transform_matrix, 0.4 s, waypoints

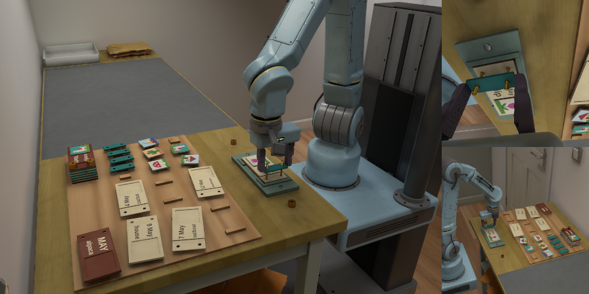R 355 121 836, 0 1 -100, 100 0 0, 58. Camera 714 749 1247, -34 -83 -45, -92 38 -1
matrix: 0.000 1.000 0.004 0.355 1.000 0.000 0.005 0.121 0.005 0.004 -1.000 0.836; gripper: 0.058

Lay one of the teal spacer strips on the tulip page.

matrix: 0.000 1.000 0.004 0.355 1.000 0.000 0.005 0.121 0.005 0.004 -1.000 0.827; gripper: 0.054
